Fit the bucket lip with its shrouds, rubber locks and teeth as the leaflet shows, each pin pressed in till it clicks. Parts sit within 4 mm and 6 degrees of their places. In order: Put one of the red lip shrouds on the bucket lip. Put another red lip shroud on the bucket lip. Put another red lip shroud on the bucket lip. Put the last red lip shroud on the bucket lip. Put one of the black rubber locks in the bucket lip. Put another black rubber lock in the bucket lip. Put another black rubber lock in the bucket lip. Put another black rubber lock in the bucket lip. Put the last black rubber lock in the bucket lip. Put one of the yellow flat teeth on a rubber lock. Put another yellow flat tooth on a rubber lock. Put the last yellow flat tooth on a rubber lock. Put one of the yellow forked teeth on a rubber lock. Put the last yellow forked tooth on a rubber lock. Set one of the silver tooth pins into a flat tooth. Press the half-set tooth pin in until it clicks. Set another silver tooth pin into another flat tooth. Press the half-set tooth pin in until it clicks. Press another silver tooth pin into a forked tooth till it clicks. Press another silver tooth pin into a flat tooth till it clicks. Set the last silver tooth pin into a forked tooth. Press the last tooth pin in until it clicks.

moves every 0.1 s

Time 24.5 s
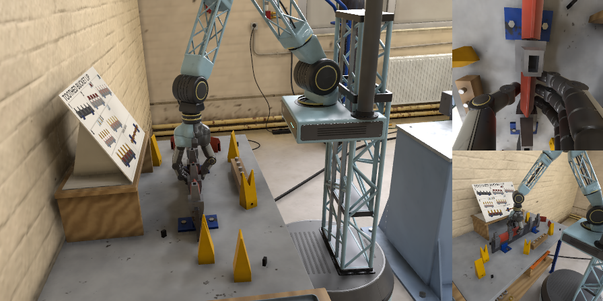C522 R462633544496600499400496491024t500475676i530523678m500523678r470523678e510474599

Rt500500499i500501500m500501500r500501500
R500502501t500500499m500501500r500501500
Rt500496500i500505500m500505500r500505500
R500498500t500492500i500507500m500507500r500507500
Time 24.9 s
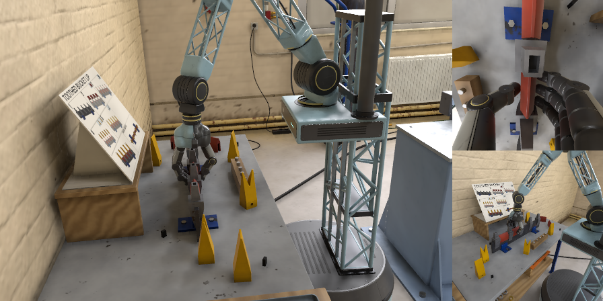C522 R462634544496600499400496491027t500474675i530524678m500525678r470525678e510474599

R500489500t500492500
R501479500t500495500
R500468501
R500461502500501500500
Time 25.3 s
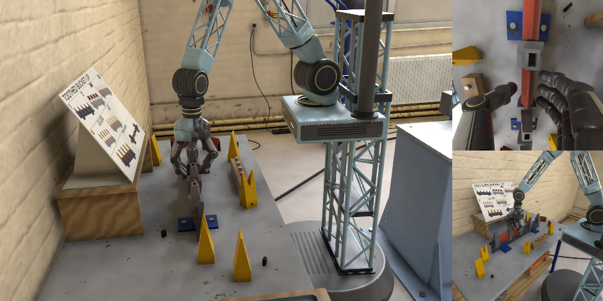C522 R462627544496600499400496491040t500467676i530530678m500530678r470530678e514471602

R497455511500504500500
R495455523500508499500
R490467539500511499500
R487482550500512499500
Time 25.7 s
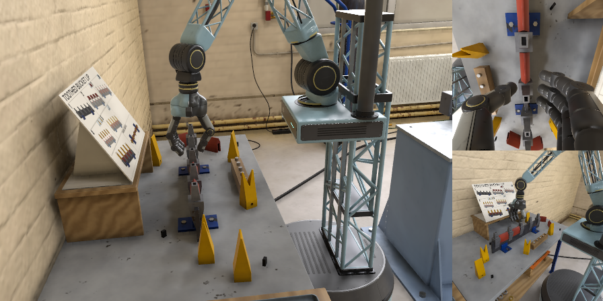C522 R460610552496600499400496500040t500467676i530530678m500530678r470530678e526463610

R485493558500512499500
R484495560500512499500
R484495560500513499500
R485497559500512499500
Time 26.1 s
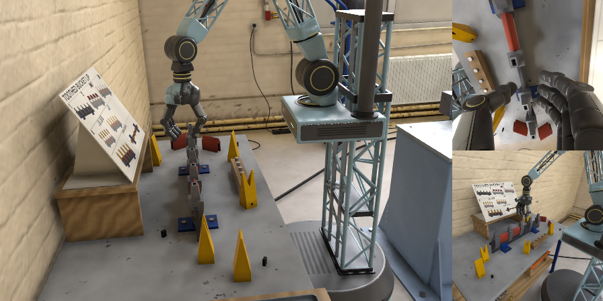C522 R454608575497600499402497517040t500467676i530530678m500530678r470530678e530460619

R483499559500512499500
R482501558500512499500e497501519
R480503558501512500500e493503519
R481504558501512500500
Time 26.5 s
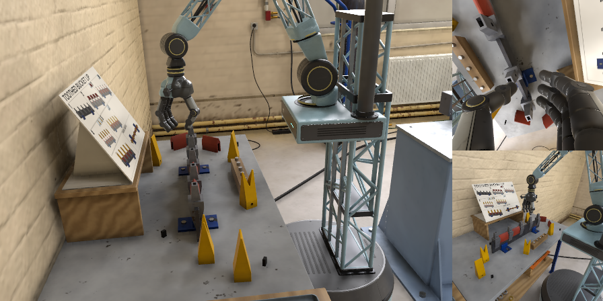C522 R447608599498600499406498533040t500467676i530530678m500530678r470530678e529461626

R481505557501512500500
R481506557500512499500
R481507557500512500500
R483509558500513500500
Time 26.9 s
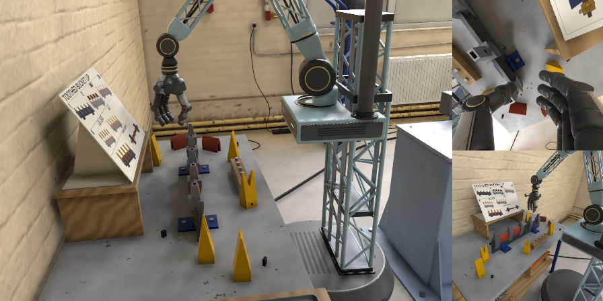C522 R439610621499600499413499549040t500467676i530530678m500530678r470530678e524463633

R489515557501513500500
R494522556501512500500
R499527554501512500500
R502529553500512500500
